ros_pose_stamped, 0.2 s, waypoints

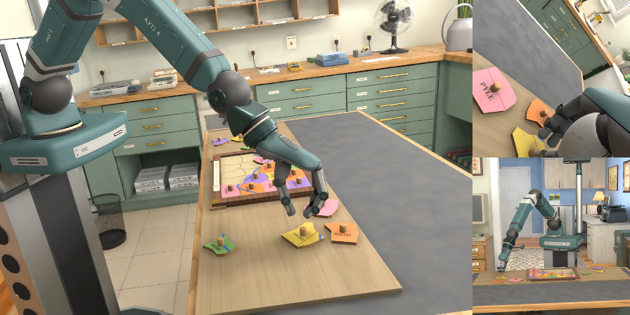R 693 -128 60, 0 -19 -98, 100 4 -1, 14, tips 15 32 124, 24 61 125, 7 61 125. Camera 814 -698 377, -35 87 -34, 94 33 -12
pose: {position: {x: 0.6933, y: -0.1282, z: 0.0601}, orientation: {x: 0.689, y: 0.719, z: -0.068, w: 0.066}}
gripper: {position: 0.0139}
thumb: {thumb_x: 0.0153, thumb_y: 0.0320, thumb_z: 0.1242}
index: {index_x: 0.0238, index_y: 0.0609, index_z: 0.1255}
middle: {middle_x: 0.0066, middle_y: 0.0608, middle_z: 0.1248}

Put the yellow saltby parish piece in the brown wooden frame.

pose: {position: {x: 0.6969, y: -0.1385, z: 0.0493}, orientation: {x: 0.690, y: 0.717, z: -0.069, w: 0.070}}
gripper: {position: 0.0135}
thumb: {thumb_x: 0.0154, thumb_y: 0.0319, thumb_z: 0.1242}
index: {index_x: 0.0238, index_y: 0.0610, index_z: 0.1255}
middle: {middle_x: 0.0066, middle_y: 0.0609, middle_z: 0.1248}
